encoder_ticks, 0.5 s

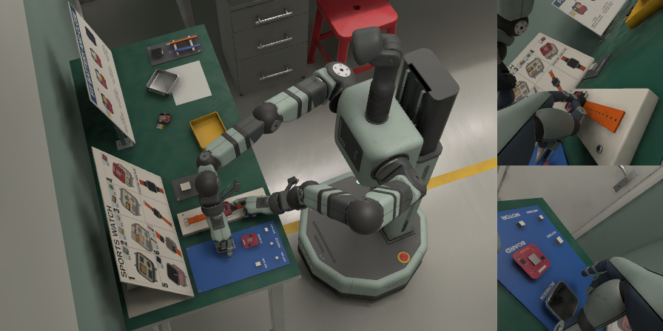R joints 110 -16 14 25 -48 -56 -19, 584 114 44, 3 1 -100, 10 99 1, 60, tips 13 -10 103, 13 88 104, 5 37 67, -8 34 55. L joints 137 25 46 131 27 35 -23, 481 40 9, 32 -17 -93, -84 41 -36, 0, tips 28 -65 79, 24 -92 101, 5 -34 53, -9 -32 49. Torso joints 530. Base. Camera 702 841 1647, -15 -50 -85, -92 38 -6
3295,1870,2211,2335,1497,1413,1828,60,13,-10,103,13,88,104,5,37,67,-8,34,55,3606,2336,2567,3538,2358,2448,1781,0,28,-65,79,24,-92,101,5,-34,53,-9,-32,49,530,0,0,2048

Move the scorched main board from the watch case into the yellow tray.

3316,1892,2199,2364,1456,1426,1842,38,13,5,95,13,71,94,5,36,63,-8,34,55,3592,2313,2563,3500,2375,2404,1791,0,28,-65,80,20,-83,104,5,-34,53,-9,-32,50,529,0,0,2048
